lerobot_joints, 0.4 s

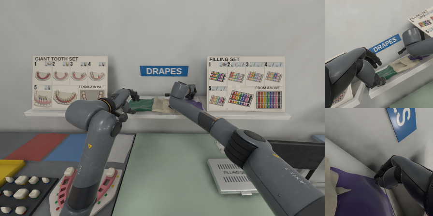R joints 77 23 -58 47 7 -72 66, 841 -181 1129, 35 -42 -84, 81 -31 49, 0, tips 16 42 123, 24 52 124, 6 49 124, -13 41 61. L joints 28 13 -9 131 9 -75 24, 598 123 1204, 60 -30 -74, -76 8 -65, 40, tips 17 -18 123, 26 -75 125, 6 -75 125, -13 -41 66. Torso joints 673. Base. Head 0 30. Camera 139 0 1453, 87 0 -50, 0 -100 0
{"right_j1.pos": 76.9, "right_j2.pos": 23.2, "right_j3.pos": -58.2, "right_j4.pos": 47.2, "right_j5.pos": 7.4, "right_j6.pos": -72.4, "right_j7.pos": 65.7, "right_grip.pos": 0, "right_thumb_x.pos": 16.3, "right_thumb_y.pos": 42.2, "right_thumb_z.pos": 122.7, "right_index_x.pos": 23.9, "right_index_y.pos": 51.6, "right_index_z.pos": 124.5, "right_middle_x.pos": 5.6, "right_middle_y.pos": 49.4, "right_middle_z.pos": 123.6, "right_ring_x.pos": -13.3, "right_ring_y.pos": 41.2, "right_ring_z.pos": 60.9, "left_j1.pos": 27.6, "left_j2.pos": 12.7, "left_j3.pos": -9.5, "left_j4.pos": 130.8, "left_j5.pos": 9.3, "left_j6.pos": -75.2, "left_j7.pos": 24.0, "left_grip.pos": 42, "left_thumb_x.pos": 16.6, "left_thumb_y.pos": -18.2, "left_thumb_z.pos": 123.4, "left_index_x.pos": 26.1, "left_index_y.pos": -74.7, "left_index_z.pos": 124.8, "left_middle_x.pos": 5.6, "left_middle_y.pos": -75.3, "left_middle_z.pos": 124.5, "left_ring_x.pos": -13.1, "left_ring_y.pos": -40.7, "left_ring_z.pos": 66.5, "t1.pos": 672.6, "forward.pos": 0.0, "left.pos": 0.0, "turn_left.pos": 0.0, "pan.pos": 0.1, "tilt.pos": 29.9}

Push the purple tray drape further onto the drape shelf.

{"right_j1.pos": 77.1, "right_j2.pos": 23.2, "right_j3.pos": -58.1, "right_j4.pos": 47.1, "right_j5.pos": 7.6, "right_j6.pos": -72.5, "right_j7.pos": 65.5, "right_grip.pos": 0, "right_thumb_x.pos": 18.3, "right_thumb_y.pos": 56.7, "right_thumb_z.pos": 116.9, "right_index_x.pos": 22.9, "right_index_y.pos": 42.6, "right_index_z.pos": 120.7, "right_middle_x.pos": 5.6, "right_middle_y.pos": 42.8, "right_middle_z.pos": 120.0, "right_ring_x.pos": -13.4, "right_ring_y.pos": 43.1, "right_ring_z.pos": 56.8, "left_j1.pos": 27.6, "left_j2.pos": 12.7, "left_j3.pos": -9.5, "left_j4.pos": 130.9, "left_j5.pos": 9.3, "left_j6.pos": -75.2, "left_j7.pos": 24.0, "left_grip.pos": 42, "left_thumb_x.pos": 16.7, "left_thumb_y.pos": -18.1, "left_thumb_z.pos": 123.4, "left_index_x.pos": 26.2, "left_index_y.pos": -74.7, "left_index_z.pos": 124.8, "left_middle_x.pos": 5.6, "left_middle_y.pos": -75.3, "left_middle_z.pos": 124.5, "left_ring_x.pos": -13.2, "left_ring_y.pos": -40.7, "left_ring_z.pos": 66.6, "t1.pos": 672.5, "forward.pos": 0.1, "left.pos": 0.0, "turn_left.pos": 0.0, "pan.pos": 0.1, "tilt.pos": 29.9}
